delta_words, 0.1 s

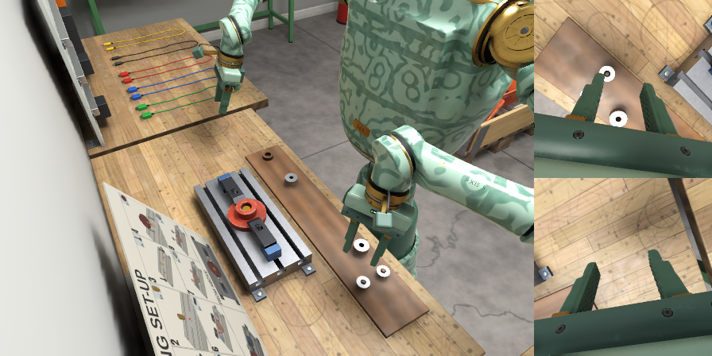R -151 560 905, -29 95 -9, -28 0 96, 59. L 159 575 399, -19 96 -20, -84 -5 53, 44. Base. Camera 688, -2 69 73, 100 3 0

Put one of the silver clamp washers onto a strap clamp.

R right 0 L right 16 down 31 near 7 tipnear 4 cw 5 tipright 1 B500500500
